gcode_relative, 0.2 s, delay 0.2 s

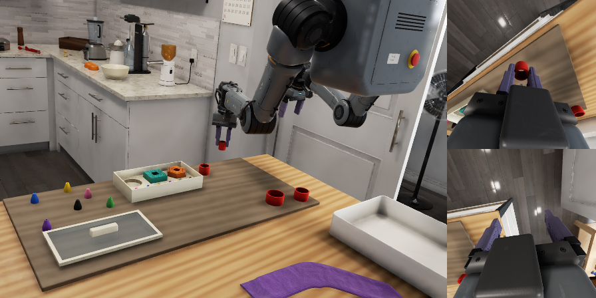R 567 -378 184, 20 -5 -98, 0 -100 5, 94. L 540 18 98, 0 -1 -100, -72 -69 0, 29. Base. Camera -602 975 608, 72 -61 -34, -61 -78 11

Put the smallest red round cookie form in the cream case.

T2 G91 G1 X-7.0 Y46.7 Z1.3 A0.3 B-0.2 C0.5 S25.2
